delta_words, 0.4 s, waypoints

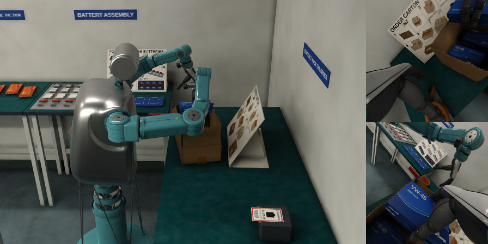R 58 824 1825, 1 100 -5, -13 5 99, 84, tips 14 -3 125, 21 97 126, 4 95 126. L 19 844 2078, -37 93 4, -92 -37 9, 96, tips 15 10 124, 21 -104 125, 4 -104 125. Base. Camera 1066, -1 45 90, 100 1 0

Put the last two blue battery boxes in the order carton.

R right 3 down 115 near 7 tipaway 0 close 15t502528502i499474502m500497501 L right 0t500500500i500499500m500500501 B500500500
